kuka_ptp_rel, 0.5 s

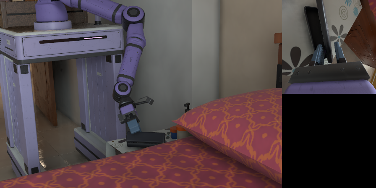R joints -48 107 -48 82 -8 -31 -158, 910 39 64, 68 -3 -73, 60 -54 59, 32. Camera 2257 -656 584, -86 46 -23, 48 88 -3

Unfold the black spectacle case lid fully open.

PTP_REL {A1 0.02, A2 -0.02, A3 -0.02, A4 -0.06, A5 -0.18, A6 0.04, A7 0.08}
GRIP(19.1)
